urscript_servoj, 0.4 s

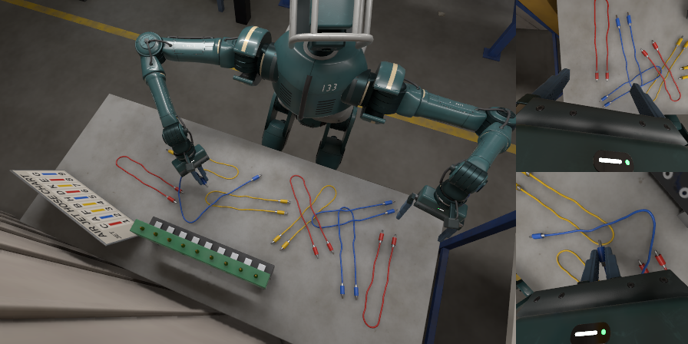R joints 107 73 -120 117 -83 51 -20, 426 -260 889, 22 37 -90, 86 -51 0, 13. L joints 113 96 -91 119 -87 90 13, 376 427 1038, 35 -5 -93, -19 -98 -1, 110. Torso joints 354. Base. Camera 744 116 1935, -36 -18 -91, -37 93 -3
servoj([1.8683, 1.2828, -2.0909, 2.0495, -1.4469, 0.8973, -0.3544]) # right
rq_move(226) # right
servoj([1.9791, 1.6690, -1.5912, 2.0793, -1.5112, 1.5746, 0.2318]) # left
rq_move(0) # left
set_torso([0.354])
set_base([0.000, 0.000, 0.0000])

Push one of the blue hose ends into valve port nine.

servoj([1.8038, 1.2981, -2.0736, 2.0698, -1.9886, 0.7978, 0.6171]) # right
rq_move(255) # right
servoj([1.9792, 1.6681, -1.5912, 2.0783, -1.5114, 1.5754, 0.2315]) # left
set_base([0.000, 0.000, -0.0001])
